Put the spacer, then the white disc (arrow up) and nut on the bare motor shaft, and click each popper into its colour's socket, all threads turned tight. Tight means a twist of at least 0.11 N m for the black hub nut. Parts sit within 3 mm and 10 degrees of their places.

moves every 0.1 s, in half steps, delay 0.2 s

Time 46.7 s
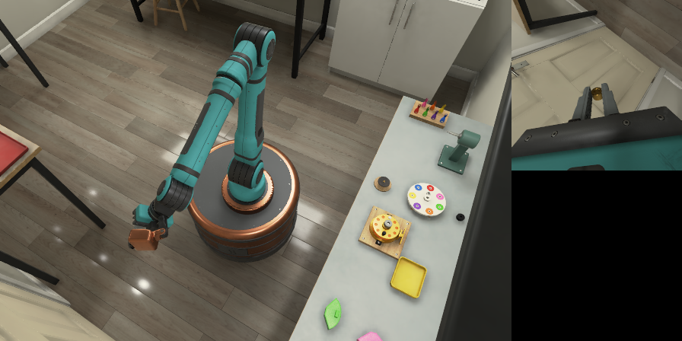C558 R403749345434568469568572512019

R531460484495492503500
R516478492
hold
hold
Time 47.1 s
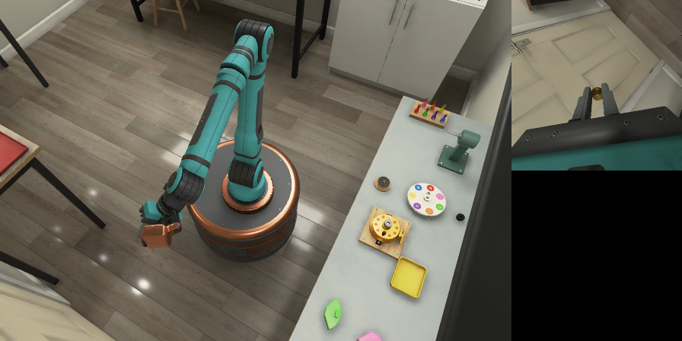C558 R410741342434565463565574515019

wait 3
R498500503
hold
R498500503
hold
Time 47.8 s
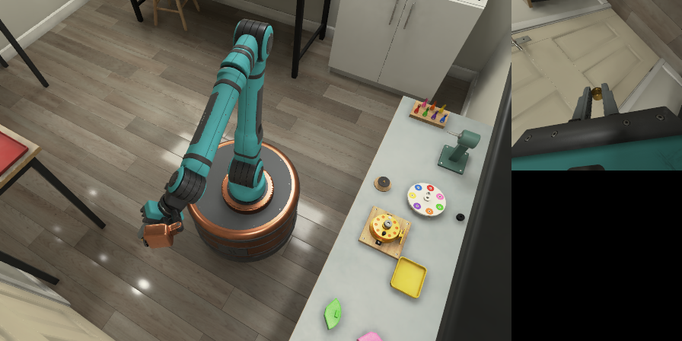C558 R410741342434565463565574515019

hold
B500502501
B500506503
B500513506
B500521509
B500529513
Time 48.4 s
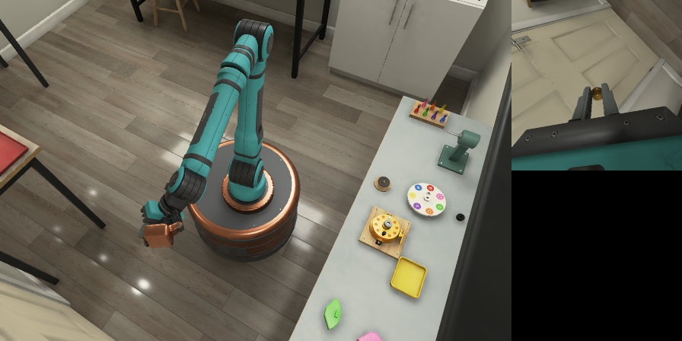C558 R411741342434565462565574515019

B499536516
B499543519
B499549522
B499555525
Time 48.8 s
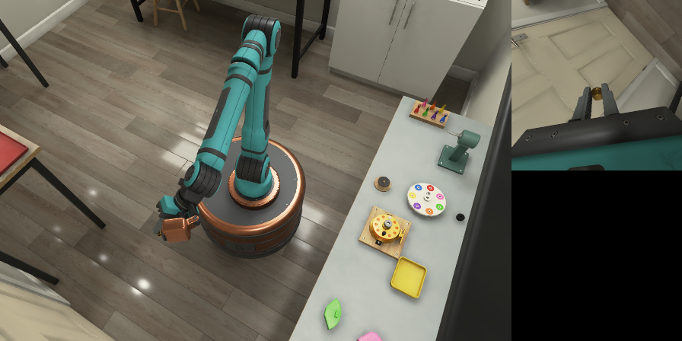C558 R426741347436565460565574517019

B499560527
B498565529
B498569531
B498573533
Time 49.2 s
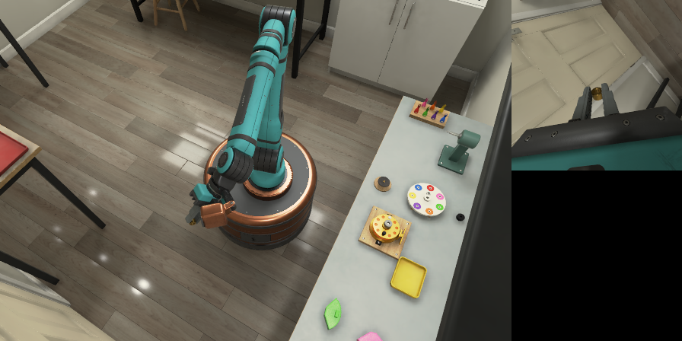C558 R452741357439565456563574522019

B498576534
B498578535
B497579535
B497579536
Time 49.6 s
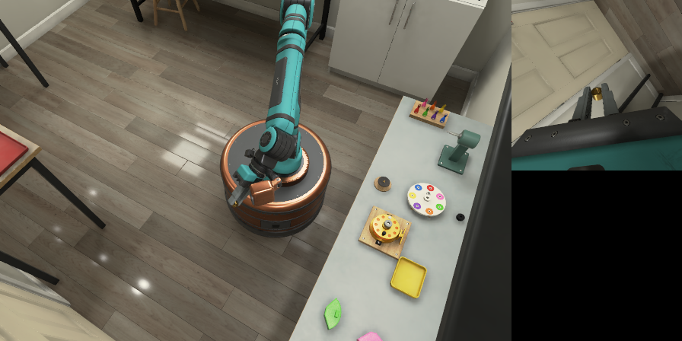C558 R490741375444565450561574528019

B497580536
B498579536
B498578534
B498575534
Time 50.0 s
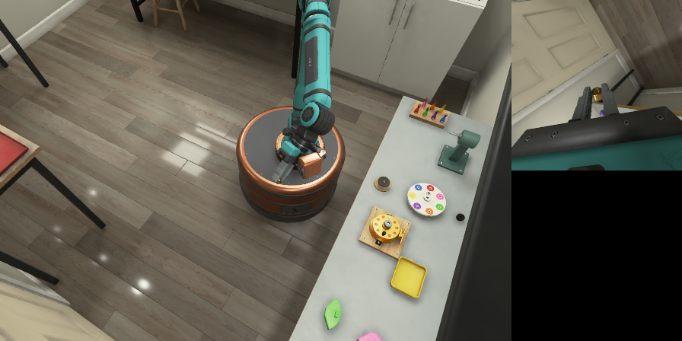C558 R519741394448565445558574533019

B497572532
B498568531
B498564529
B499559527
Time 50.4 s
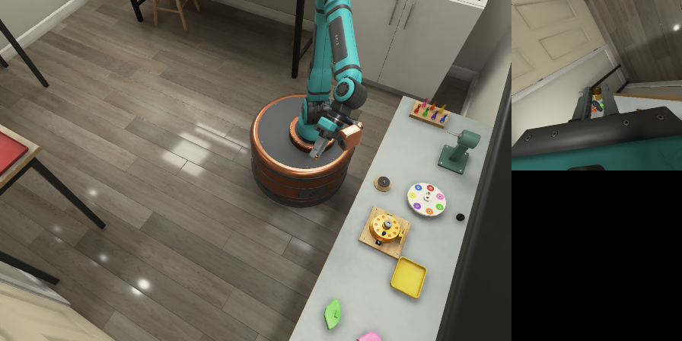C558 R549741416453565440555574538019

B499554524
B499548521
B499541519
B499534516
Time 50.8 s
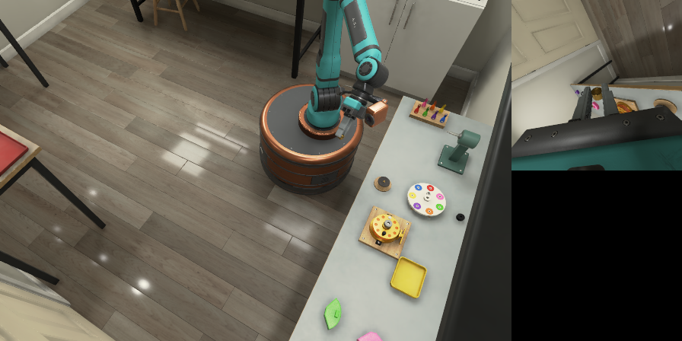C558 R574741438458565437551574543019

B500527512
B500520509
B500513506
hold
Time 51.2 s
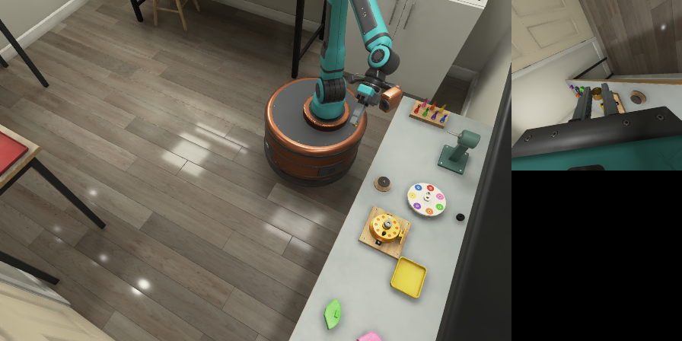C558 R583741448460565435550574544019

hold
hold
hold
hold
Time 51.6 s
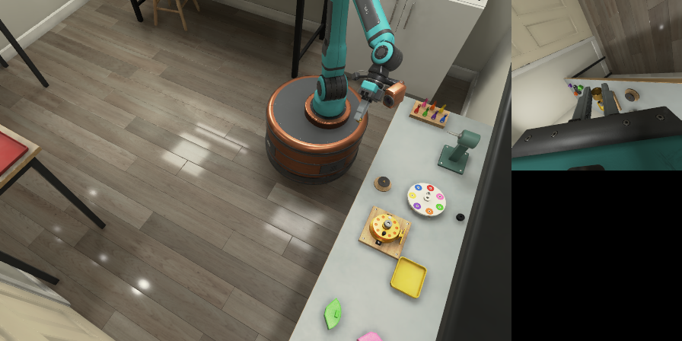C558 R585741449461565435550574545019

R508500503500498500500
R520502503500496500500
R545508505500492500500
R572512506500488500500
R602520507501484498500
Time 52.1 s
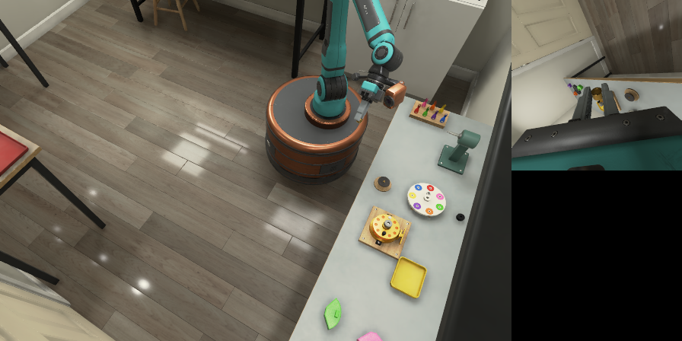C558 R588742450462565435549574546019

R626524509501480498500
R643528509500478497500
R653528510500476497500
R656530509500476497500
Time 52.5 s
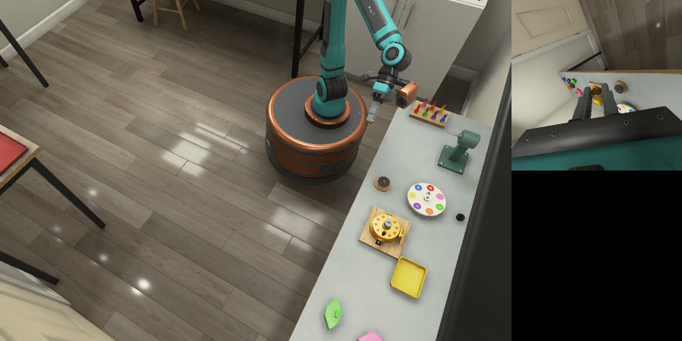C558 R605745450468565432544574550019

R657530508501476498500
R659530506501478498500
R657528502500480500500
R651524500498484499500
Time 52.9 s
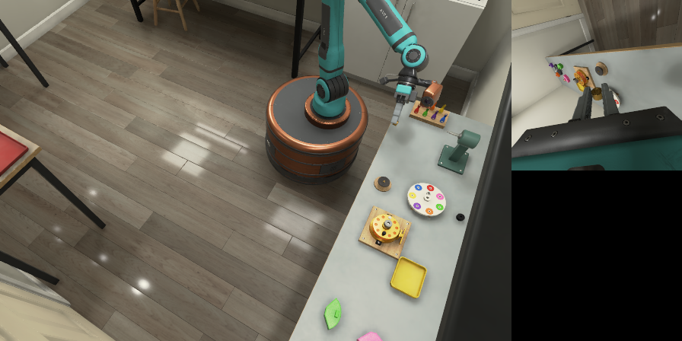C558 R626750451476566428539574555019

R640520494498486499500
R623516490500488497500
R602512487500490497500
R578508486
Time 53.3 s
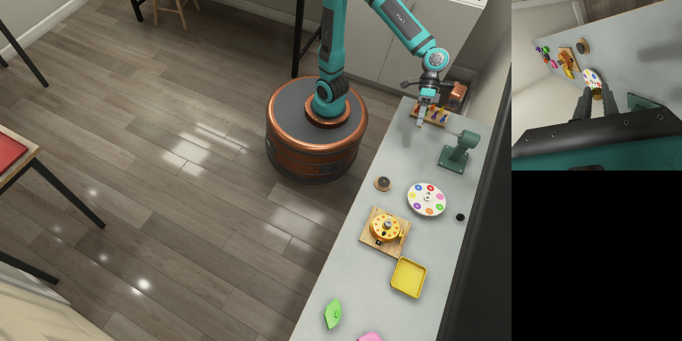C558 R652754450482565426534574558019

R557502486500494500500
R536500490
R521498493
R510498497
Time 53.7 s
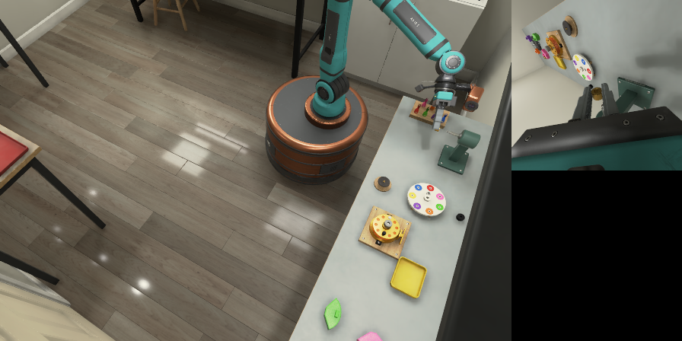C558 R662755448485565426532574559019

hold
hold
hold
hold
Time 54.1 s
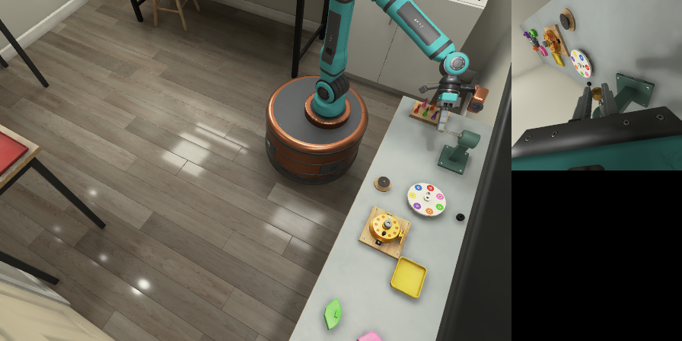C558 R664755447485565426532574559019

hold
R502496501
R504498501498500499500
R508498499
R510498497
R511498496
R512498494
R512498494
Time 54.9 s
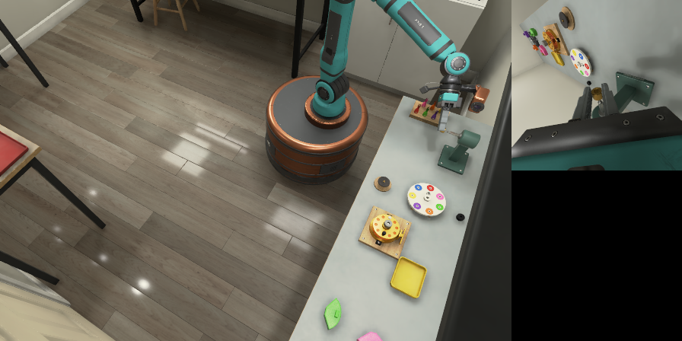C558 R665755447486565425532574559019

R513498493
R513496493
R513496493
R512496494
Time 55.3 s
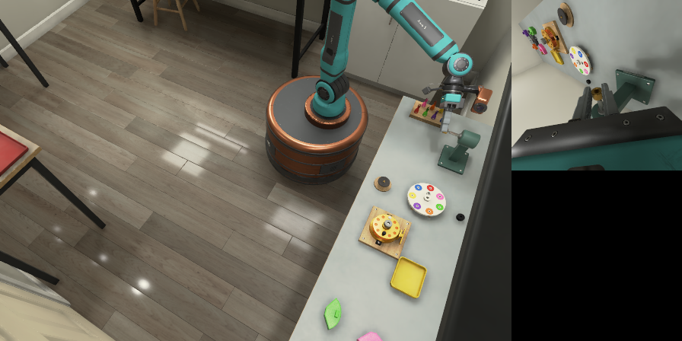C558 R668755446486565425532574559019

R512498494
R512498494
R513498493498502499500
R512498494
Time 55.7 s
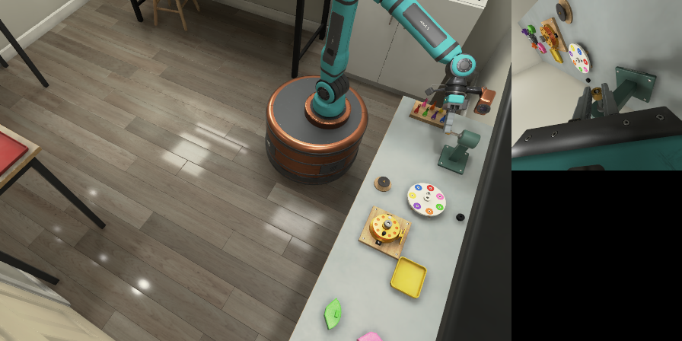C558 R670755445486565425532574559019

R512498494
R512498494
R513496493
R513496493
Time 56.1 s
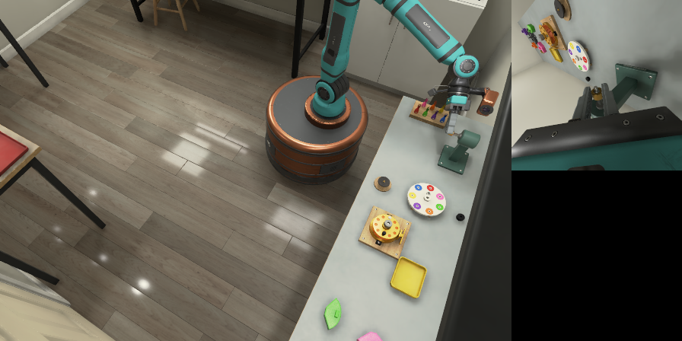C558 R672755443485565425533574558019

R513496493
R512498494
R511498493
R511498493
